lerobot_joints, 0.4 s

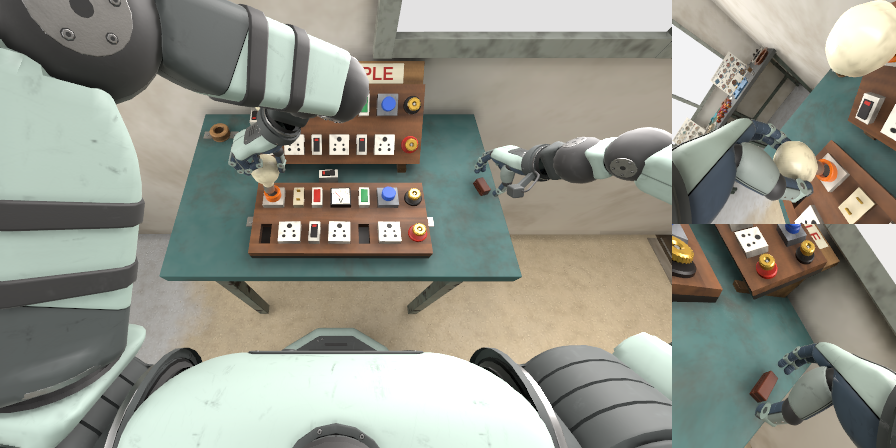R joints 134 68 29 110 32 4 -71, 496 -344 38, 0 0 -100, 96 29 0, 53, tips 13 6 104, 20 72 106, 5 72 105, -8 34 56. L joints 137 -10 42 97 77 -42 75, 451 134 142, 0 0 -100, 0 -100 0, 48, tips 12 -5 105, 20 -66 105, 5 -66 105, -8 -36 47. Torso joints 658. Base. Head 0 63. Camera 117 -2 571, 45 0 -89, 0 -100 0
{"right_j1.pos": 134.2, "right_j2.pos": 68.3, "right_j3.pos": 28.5, "right_j4.pos": 109.7, "right_j5.pos": 31.8, "right_j6.pos": 4.3, "right_j7.pos": -71.3, "right_grip.pos": 66, "right_thumb_x.pos": 12.6, "right_thumb_y.pos": 6.4, "right_thumb_z.pos": 104.3, "right_index_x.pos": 20.0, "right_index_y.pos": 72.4, "right_index_z.pos": 105.6, "right_middle_x.pos": 5.2, "right_middle_y.pos": 72.2, "right_middle_z.pos": 105.2, "right_ring_x.pos": -8.4, "right_ring_y.pos": 33.8, "right_ring_z.pos": 55.6, "left_j1.pos": 137.1, "left_j2.pos": -9.7, "left_j3.pos": 41.5, "left_j4.pos": 96.8, "left_j5.pos": 77.4, "left_j6.pos": -41.5, "left_j7.pos": 75.1, "left_grip.pos": 59, "left_thumb_x.pos": 12.1, "left_thumb_y.pos": -5.4, "left_thumb_z.pos": 104.8, "left_index_x.pos": 19.6, "left_index_y.pos": -66.0, "left_index_z.pos": 105.2, "left_middle_x.pos": 5.1, "left_middle_y.pos": -65.6, "left_middle_z.pos": 104.9, "left_ring_x.pos": -8.4, "left_ring_y.pos": -35.7, "left_ring_z.pos": 47.3, "t1.pos": 657.8, "forward.pos": 0.0, "left.pos": 0.0, "turn_left.pos": 0.0, "pan.pos": 0.0, "tilt.pos": 63.0}

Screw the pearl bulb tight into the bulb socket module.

{"right_j1.pos": 134.0, "right_j2.pos": 67.9, "right_j3.pos": 28.6, "right_j4.pos": 110.1, "right_j5.pos": 31.7, "right_j6.pos": 4.7, "right_j7.pos": -70.8, "right_grip.pos": 66, "right_thumb_x.pos": 12.6, "right_thumb_y.pos": 6.5, "right_thumb_z.pos": 104.3, "right_index_x.pos": 20.0, "right_index_y.pos": 72.0, "right_index_z.pos": 105.6, "right_middle_x.pos": 5.2, "right_middle_y.pos": 72.5, "right_middle_z.pos": 105.4, "right_ring_x.pos": -8.5, "right_ring_y.pos": 33.8, "right_ring_z.pos": 55.3, "left_j1.pos": 136.8, "left_j2.pos": -9.5, "left_j3.pos": 41.3, "left_j4.pos": 96.8, "left_j5.pos": 77.2, "left_j6.pos": -41.1, "left_j7.pos": 75.0, "left_grip.pos": 41, "left_thumb_x.pos": 13.5, "left_thumb_y.pos": -21.8, "left_thumb_z.pos": 103.8, "left_index_x.pos": 18.7, "left_index_y.pos": -57.1, "left_index_z.pos": 104.1, "left_middle_x.pos": 5.1, "left_middle_y.pos": -58.5, "left_middle_z.pos": 104.0, "left_ring_x.pos": -8.3, "left_ring_y.pos": -35.3, "left_ring_z.pos": 47.2, "t1.pos": 657.8, "forward.pos": 0.0, "left.pos": -0.1, "turn_left.pos": 0.0, "pan.pos": 0.0, "tilt.pos": 63.0}
